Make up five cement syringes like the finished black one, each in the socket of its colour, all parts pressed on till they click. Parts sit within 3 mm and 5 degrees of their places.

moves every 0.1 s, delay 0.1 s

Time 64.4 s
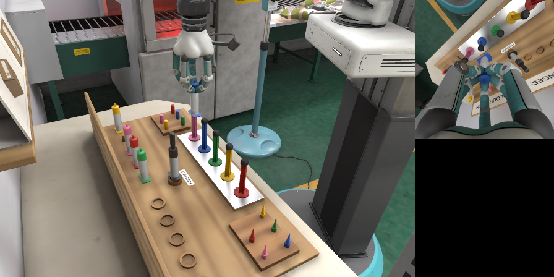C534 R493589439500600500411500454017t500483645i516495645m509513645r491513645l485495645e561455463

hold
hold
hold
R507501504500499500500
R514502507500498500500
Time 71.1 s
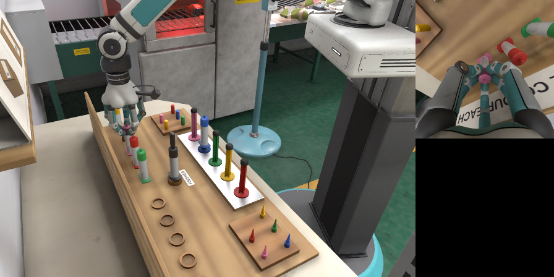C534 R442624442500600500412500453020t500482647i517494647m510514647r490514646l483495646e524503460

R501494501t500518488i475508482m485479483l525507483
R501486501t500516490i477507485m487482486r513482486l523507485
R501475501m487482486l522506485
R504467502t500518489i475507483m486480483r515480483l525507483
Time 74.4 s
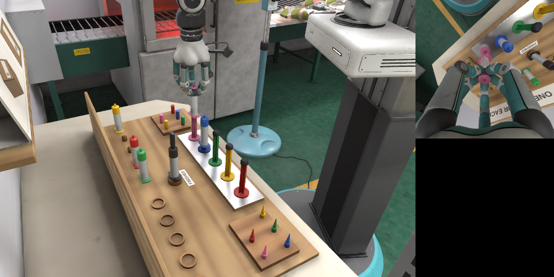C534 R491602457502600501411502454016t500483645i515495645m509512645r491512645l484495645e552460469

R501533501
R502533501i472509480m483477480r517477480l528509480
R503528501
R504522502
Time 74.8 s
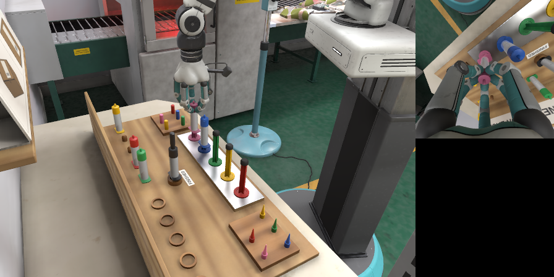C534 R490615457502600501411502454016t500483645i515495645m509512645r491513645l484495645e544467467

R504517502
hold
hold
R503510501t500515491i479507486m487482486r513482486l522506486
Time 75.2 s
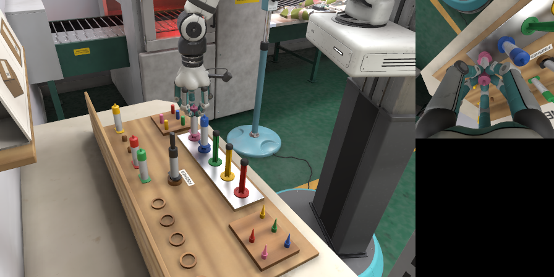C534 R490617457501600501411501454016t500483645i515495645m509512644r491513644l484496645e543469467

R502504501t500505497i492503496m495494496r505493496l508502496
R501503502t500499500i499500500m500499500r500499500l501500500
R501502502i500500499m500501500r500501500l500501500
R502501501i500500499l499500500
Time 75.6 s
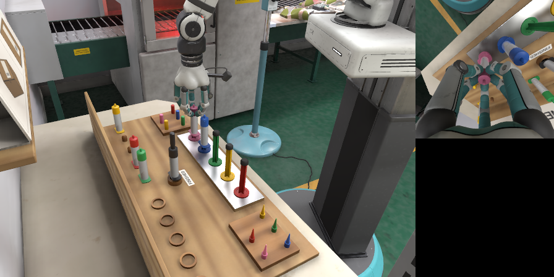C534 R490617457502600501411502454018t500482645i516494645m510513645r490513645l483495645e543468467

R502499501t500500499i500500499m500501499r500501499
R501491501t500497500i502500500m501502500r499502500l498499500
R501480502t500493500i507498501m505506500r496506500l494498500
R499466502t500492501i509498501m505507501r495507501l493497500
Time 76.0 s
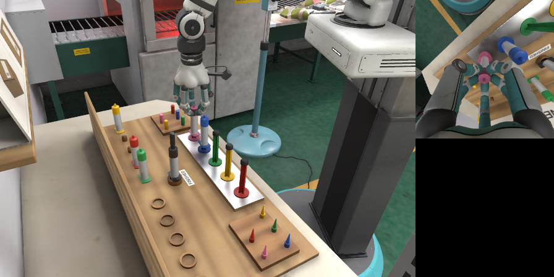C534 R490615457502600501411502454023t500479645i518494645m511515645r489515645l481495646e544468467

R494459503t500495501i506498501r496505501
R477469507i503499501l497498501
R460485510m501501501r499501501
R451497512500499500500
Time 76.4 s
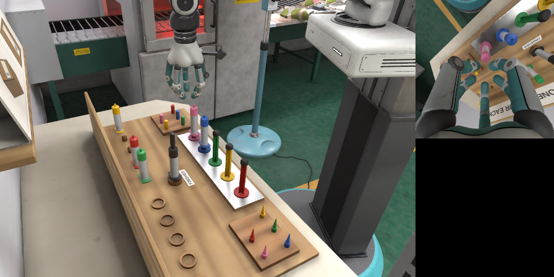C534 R484601459502600501411502454037t500473646i525492646m516521646r485521646l475492646e550462469

R450501513
R451504513
R451505513
R451506513
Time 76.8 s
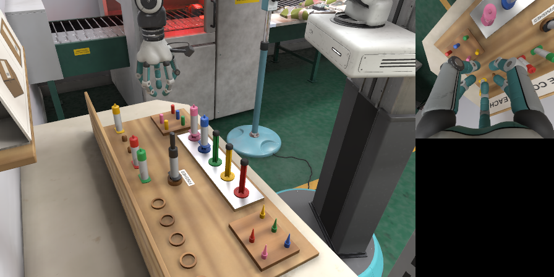C534 R462602464502600501412502453038t500473646i525492646m516521646r484522646l474492647e539472471

R452507513500500502500
R452509513
R453510512
R458511511
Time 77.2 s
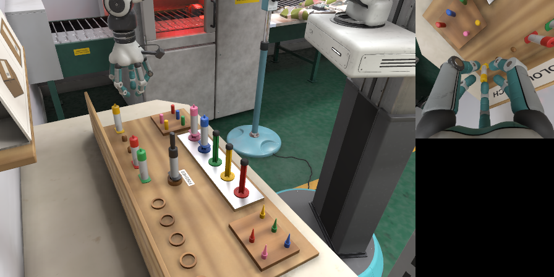C534 R441606469501600501412501453038t500473646i525492646m516521646r484522646l474492647e528487474

R465511509
R478509506
R489507503
R496503502
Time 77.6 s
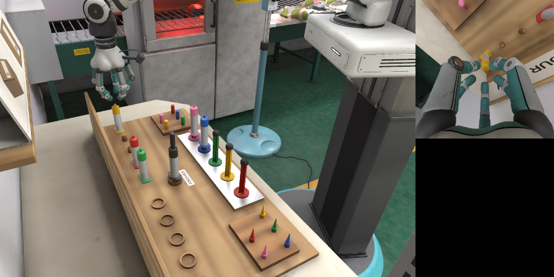C534 R428611472501600501412501453038t500473646i525492646m516521646r484522646l474492647e521506475

hold
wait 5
R501499500
hold
hold
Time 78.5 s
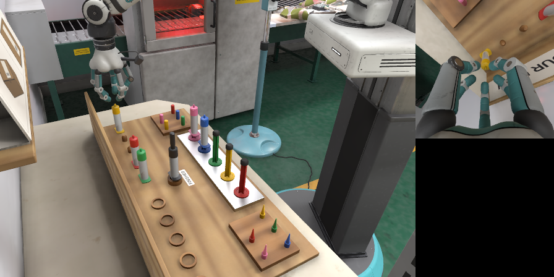C534 R427612472500600501412501453038t500473646i525492646m516521646r484522646l474492647e520508476

hold
R500507500
R500515499499500500500
R500523499
R500525500
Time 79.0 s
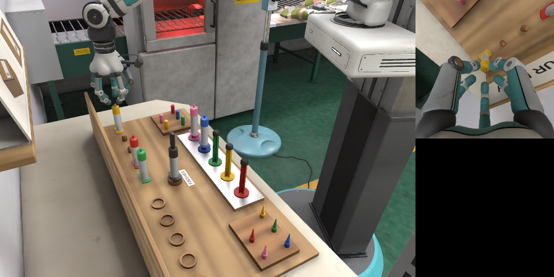C534 R426615472501600500412501453038t500473646i525492646m516521646r484522646l474492647e520511475

R501520501500500501500
R501510501
R502503501
hold
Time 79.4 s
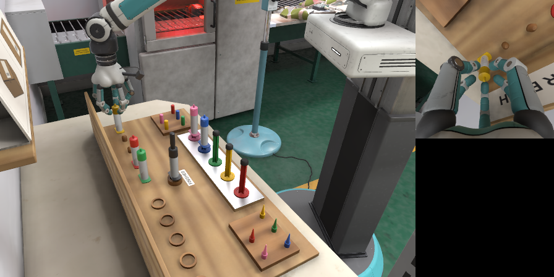C534 R426623471500600500412500453038t500473646i525492646m516521646r484522646l474492647e519517475

hold
hold
Rt500503500i497501500m498498500r502497500l503501500
R501500500t500506500i494502500m496495500r504495500l506502500
Rt500509500i493502500m496494500r503496500l507502500
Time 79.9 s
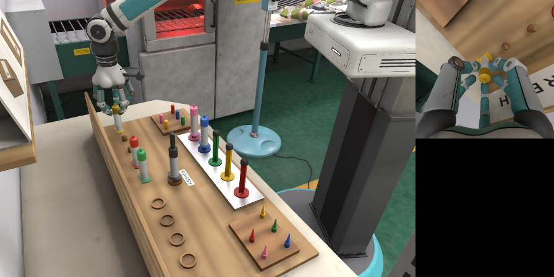C534 R426624472500600500412500453035t500474646i524492647m515521647r485521647l476492647e519517475

R501500501t500504500m497496500r503496500
Rt500504500i495502500m497496500r503496500l505502500
R501500501i497501499m498497499r502497499l503501499
Rt500511495i486505492m491488492r508488492l514505492
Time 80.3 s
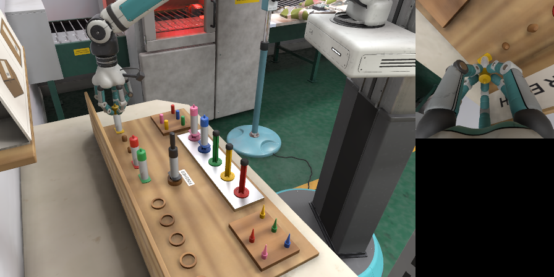C534 R426624472500600500412500453023t500481646i518494647m511515647r489516647l482494647e519517475

Rt500518489i476508483m485479483r514480483l524508483
R502493501t500520487i473509480m483477480r516477481l528509480
R502485501
R501474501t500520487i474508481r516478481l528508480
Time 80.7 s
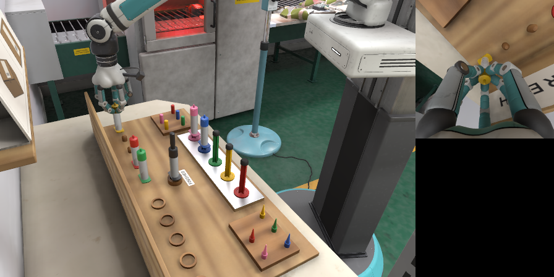C534 R426623472500600500412500453017t500484645i515495645m510513645r490513645l484495645e519517475

R503468499
R515466490
R528470480
R537476473
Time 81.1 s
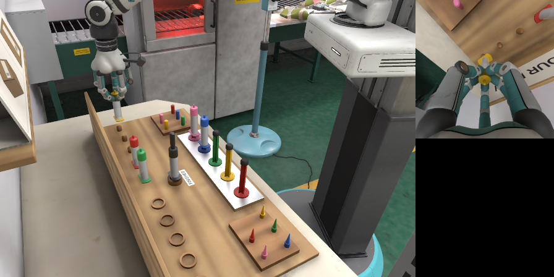C534 R430610469500600500412500453017t500484645i515495645m510513645r491514645l484496645e521505475

R540481472
R540484471
R540485471m483478481l528506480
R541486471
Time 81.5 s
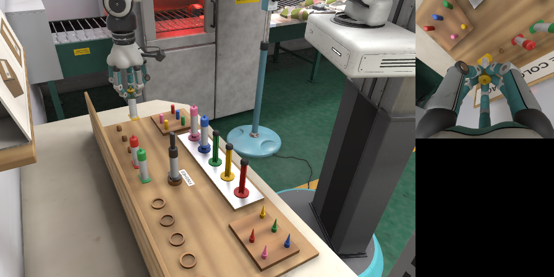C534 R447603456499600500412499453017t500484645i515495645m510513645r491514645l484496645e530485469

R542487471
R541488471
R541488470
R541488470
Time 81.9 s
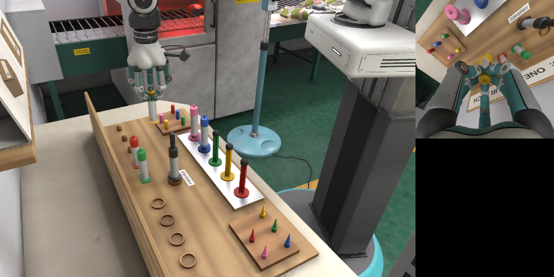C534 R464597443499600500412500453017t500484645i515495645m509513645r490513645l484495645e541472463

R541488471
R541489471
R542490471
R542491471
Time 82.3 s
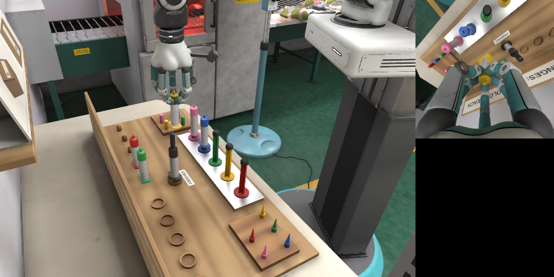C534 R482593430499600500412500453017t500484645i515495645m509513645r490513645l484495645e551463458

R541491470
R541491470
R541492471
R536495475
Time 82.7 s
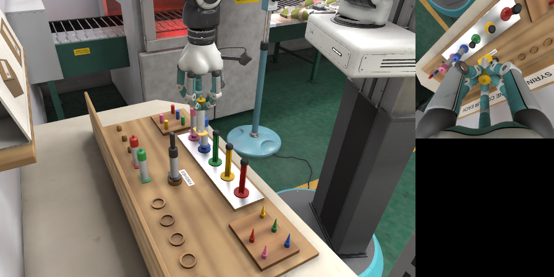C534 R499590416499600500411500453017t500484645i515495645m509513645r490513645l484495645e562457454

R529498480t500520486r515478482
R519500487
R512501493
hold
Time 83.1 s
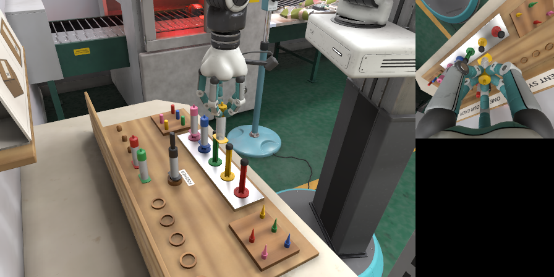C534 R510589408500600500412500453017t500484645i515495645m509513645r490513645l484495645e568454451

R502500500
R501499501499499500500
R501499501
hold
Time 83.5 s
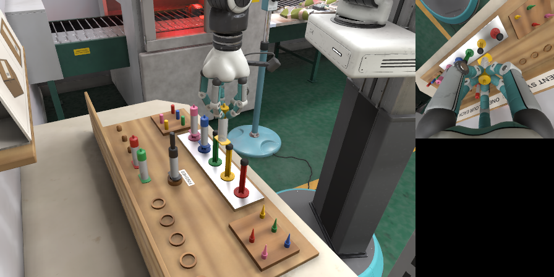C534 R510589408500600500412500453017t500484645i515495645m509513645r490513645l484495645e569454451

hold
R507501505501501499500
R512503508501502499500
R513505508
R510506505
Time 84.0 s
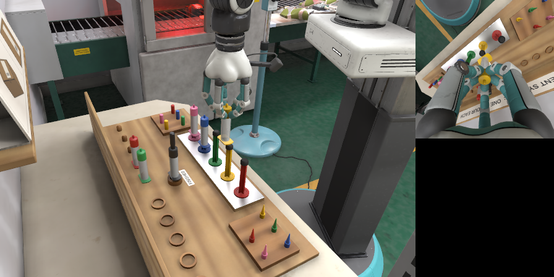C534 R513590409501600501411501454017t500484645i515495645m509513645r490513645l484495645e569454451

R506508503
R502508502
R501508501
R501509501
